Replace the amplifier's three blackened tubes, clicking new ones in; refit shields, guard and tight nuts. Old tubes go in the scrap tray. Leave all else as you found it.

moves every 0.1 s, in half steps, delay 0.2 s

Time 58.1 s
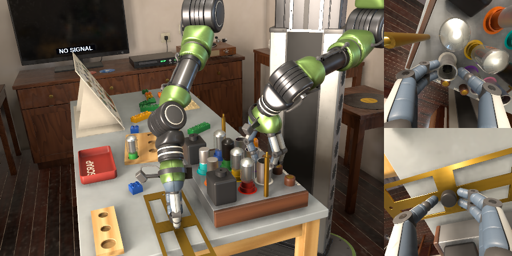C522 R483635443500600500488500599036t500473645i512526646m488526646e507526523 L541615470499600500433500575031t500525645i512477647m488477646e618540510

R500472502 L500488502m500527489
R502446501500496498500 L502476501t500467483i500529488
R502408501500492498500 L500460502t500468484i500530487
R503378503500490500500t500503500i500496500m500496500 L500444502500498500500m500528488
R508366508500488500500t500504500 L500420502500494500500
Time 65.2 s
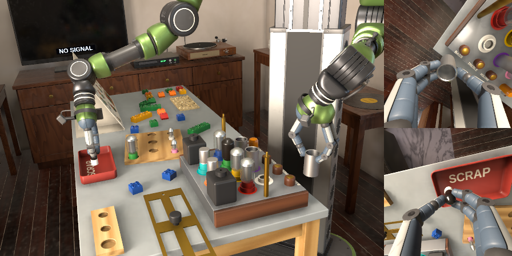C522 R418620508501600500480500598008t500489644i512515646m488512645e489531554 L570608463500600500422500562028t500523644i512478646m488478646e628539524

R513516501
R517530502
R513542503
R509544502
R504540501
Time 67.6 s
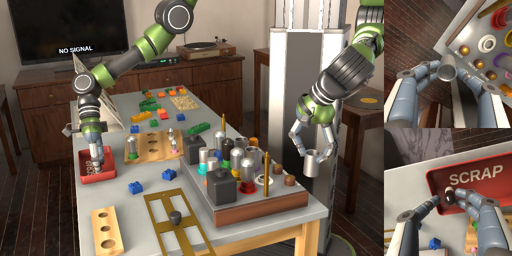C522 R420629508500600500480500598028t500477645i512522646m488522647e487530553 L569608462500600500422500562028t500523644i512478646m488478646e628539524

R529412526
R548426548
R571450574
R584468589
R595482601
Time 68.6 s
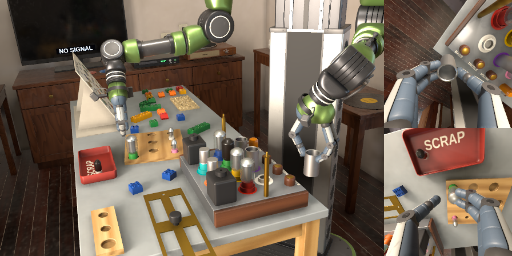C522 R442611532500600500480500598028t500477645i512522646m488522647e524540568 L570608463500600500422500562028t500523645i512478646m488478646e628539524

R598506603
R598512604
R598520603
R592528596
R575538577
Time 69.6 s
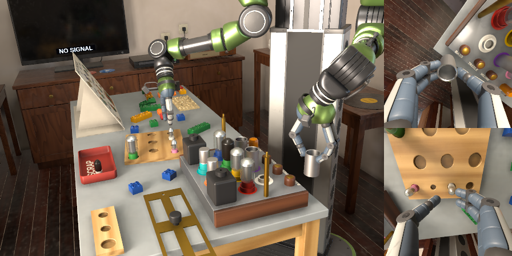C522 R474619566500600500480500598028t500477645i512522646m488522647e550537562 L570608462500600500422500562028t500523645i512478646m488478646e628539524

R500500502
hold
hold
hold
R499502502
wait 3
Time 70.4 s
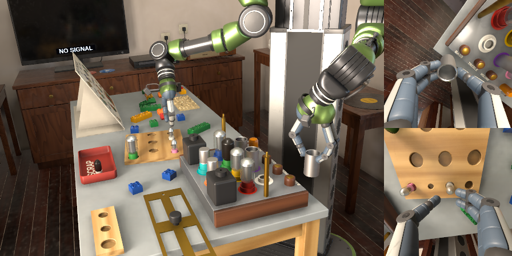C522 R474620566500600500480500598028t500477645i512522646m488522647e549537563 L570608462500600500422500562028t500523645i512478646m488478646e628539524

hold
R499516502
R497530505
R497540507
R499540504
R501536504
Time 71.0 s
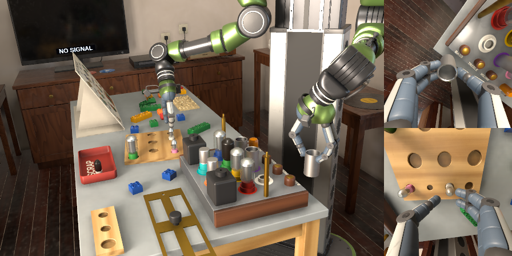C522 R474623567500600500480500598028t500477645i512522646m488522647e548537563 L570608462500600500422500562028t500523645i512478646m488478646e628539524

R500530502t500504500i500497500m500495500
R502522501t500505500i500496500
R502514500t500505500i500496500m500494500
Rt500505500i500496500m500494500
Rt500505500i500496500m500494500
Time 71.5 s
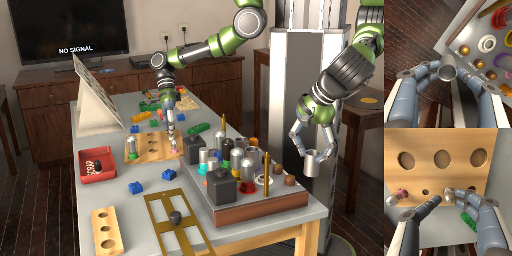C522 R473629567500600500480500598021t500481645i512519646m488518647e545538563 L570608462500600500422500562028t500523645i512478646m488478646e628539524

Rt500505500i500496501m500494500
R500500502t500499500i500496500m500500499
Ri500495500m500500499
Rt500508497i500495498m500492497
R500494502t500522491i500488495m500483494
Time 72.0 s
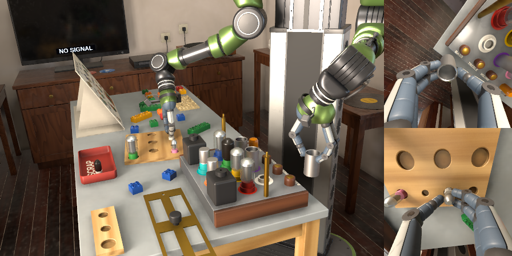C522 R473630567500600500480500598014t500483646i512514647m488515647e545538563 L570608462500600500422500562028t500523645i512478646m488478646e628539524

R500482500t500528486i500482492m500478491
R502468500i500482491
R502460500t500524487i500481491m500478490
R502450491
R499438478500496500500
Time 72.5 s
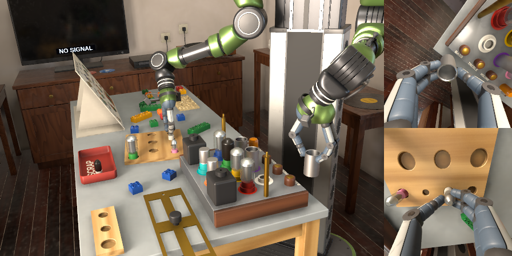C522 R473627567500600500480500598009t500487645i512514646m488513647e547537563 L570608462500600500422500562028t500523645i512478646m488478646e628539524

R499426451500492500500
R498422420500490500500
R500422393500488500500
R503428378498488500500t500526485i500478489m500476488
R509436371498486500500t500529483i500475488m500473487
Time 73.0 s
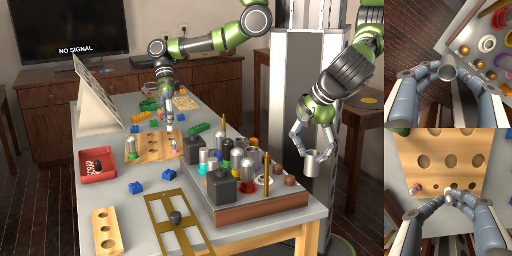C522 R473614558500600501476499597009t500487644i512514646m488513647e552536567 L570608462500600500422500562028t500523645i512478646m488478646e628539524

R516442367498488500500t500532480i500473485m500471484
R528446366498488500500
R541448367498490500500m500471485
R558452371498490500500t500531481
R572456378498492499500
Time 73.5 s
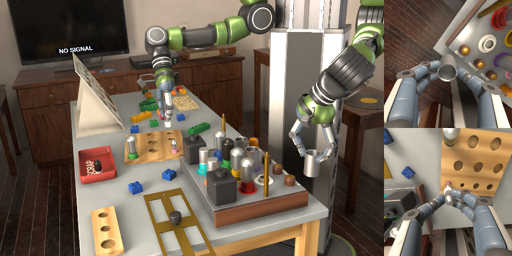C522 R476602533500600501468499595008t500488644i512513646m488513647e550536579 L570608462500600500422500562028t500523645i512478646m488478646e628539524

R584460386498494499500
R596464391496496499500
R604468398496496499500
R611474402
R614478408
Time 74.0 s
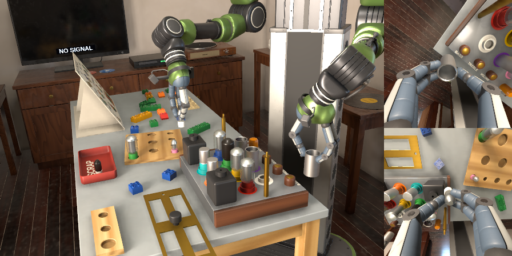C522 R491593509500600501463499593008t500488644i512513646m488513647e543536588 L570608462500600500422500562028t500523645i512478646m488478646e628539524

R616484409498498500500
R616488409
R618494409498496499500
R618504409500496498500
R618512409500496498500
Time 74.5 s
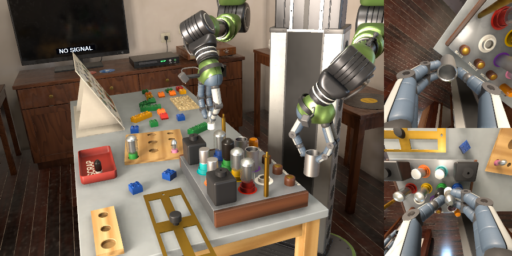C522 R513590491499600501462499592008t500488644i512513646m488513647e531538588 L570608462500600500422500562028t500523645i512478646m488478646e628539524

R613526412500496498500
R607542420498496499500
R586564437498494499500
R556588460498494500500
R530598481498494500500
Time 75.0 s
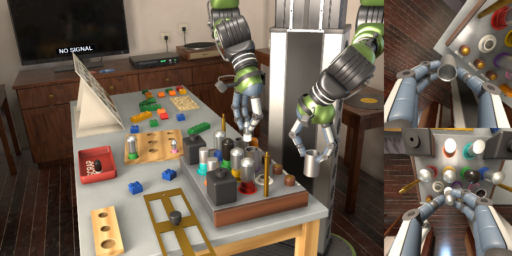C522 R535594473500600501459499591008t500488644i512513646m488513647e526540574 L570608462500600500422500562028t500523645i512478646m488478646e628539524

R511596493
R504576501500496498500
R500546502
Rt500529483i500474486m500473486
Rt500524488i500478489m500477489
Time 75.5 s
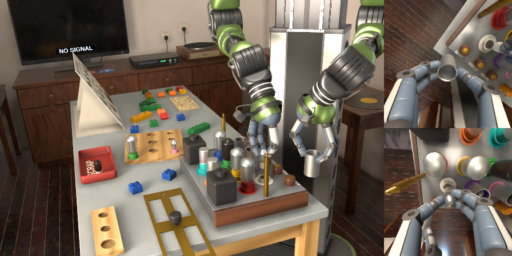C522 R541612469500600501456499590008t500488644i512513646m488513647e526540569 L570608462500600500422500562028t500523645i512478646m488478646e628539524

R500500502498500500500t500522489i500480490m500478490
hold
hold
R500504502
R499510502
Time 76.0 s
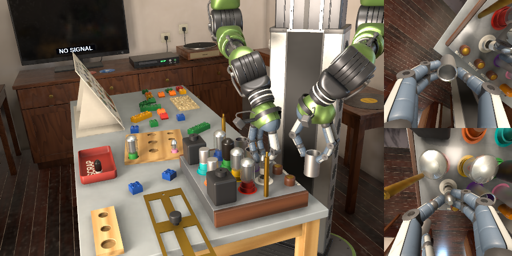C522 R541613469500600500455500589009t500487644i512513646m488513647e526540570 L570608462500600500422499562028t500523645i512478646m488478646e628539524

R498518500
R500520500
R500524502
R500524502
R501526504
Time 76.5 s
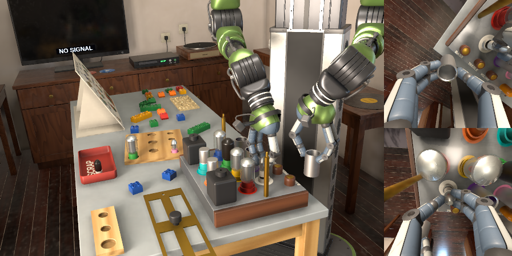C522 R541616469500600500455500589009t500487644i512513646m488513647e526540569 L570608462500600500422500562028t500523645i512478646m488478646e628539524

R500526502
R501526504
R499532506t500525487i500477489m500476489
R499532506t500530482i500476489m500474487
Rt500532480i500474488m500472486
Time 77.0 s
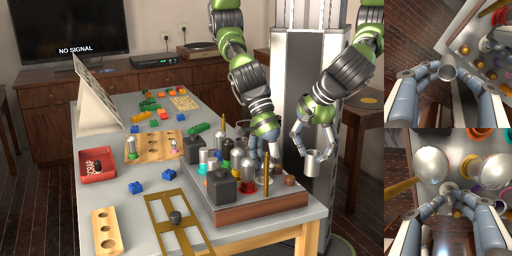C522 R541619469500600499455501590009t500487644i512513645m488513646e526540567 L570608463500600500422500562028t500523645i512478646m488478646e628539524

R497520505t500532480
R497510505
R499502502
R499496502
R499496502
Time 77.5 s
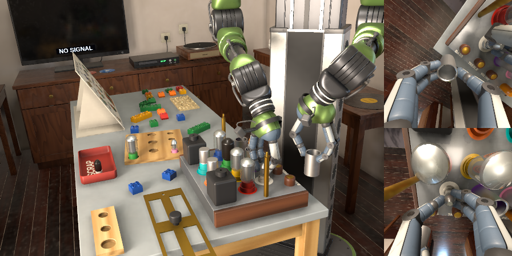C522 R541619469500600500455500590008t500488644i512513645m488513646e526540567 L570608463500600500422500562028t500523645i512478646m488478646e628539524

R499496502
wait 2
R499498502500498500500t500525486i500480491m500478490
Rt500509496i500493497m500492497
R500500502t500499500i500501500m500501500
R500498502498500500500
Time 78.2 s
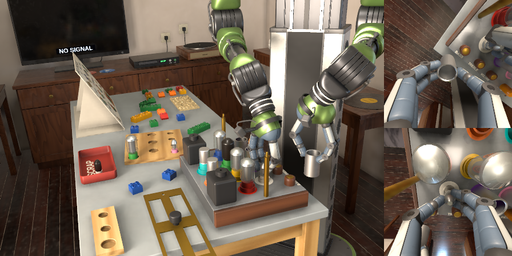C522 R541619469500600501455499589009t500487644i512514646m488513646e526540567 L570608462500600500422499562028t500523645i512478646m488478646e628539524

R500484502498498500500t500499500i500501500m500502500
R500464502498494500500t500498500i500502500m500503500
R500430502500482500500t500492500i500508500m500509500
R497406505500470500500t500484500i500516500m500516499
R482402521500462500500t500487500i500512500m500513499
